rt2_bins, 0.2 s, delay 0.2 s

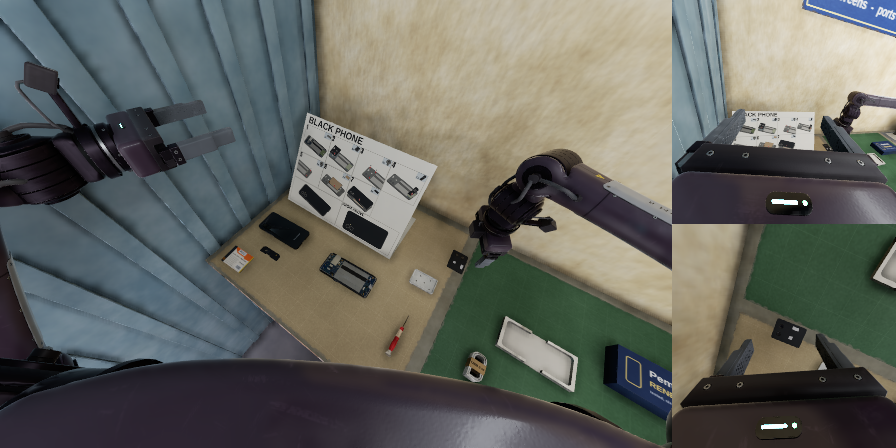R 488 -345 954, 12 -14 -98, -99 5 -13, 90. L 459 235 1304, 69 -72 -7, -71 -70 7, 110. Base. Head 5 54. Camera 127 6 1514, 58 5 -81, 9 -100 0

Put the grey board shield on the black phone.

0 128 134 121 120 138 100 46 128 128 128 128 128 128 0 128 128 128 128 128
